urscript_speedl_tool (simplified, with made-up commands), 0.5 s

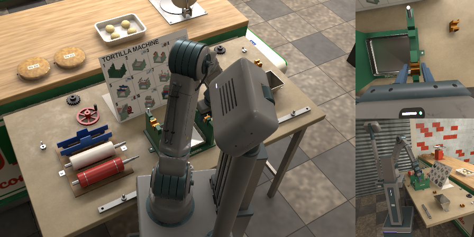R 159 1159 992, -11 98 18, 88 1 48, 35. Base. Camera 2103, 3 76 65, 100 -4 0

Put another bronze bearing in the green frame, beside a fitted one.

speedl(in_tool([0.012, 0.000, -0.112, 0.00, 0.00, 0.00]), a=5)
rq_move(174)
set_base([0.000, 0.000, 0.000])
